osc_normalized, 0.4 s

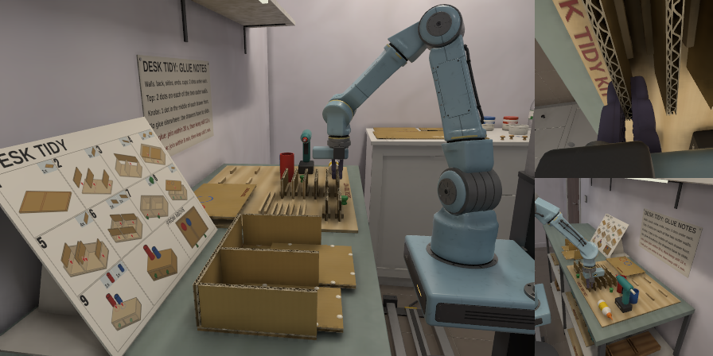R 379 -158 906, 0 0 -100, 100 3 0, 6. Base. Camera 381 976 1205, 18 -95 -26, -98 -18 -3

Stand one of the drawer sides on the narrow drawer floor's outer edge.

[-0.001, 0.000, 0.061, 0.000, 0.000, 0.000, 1.00, 0.000, 0.000, 0.000]
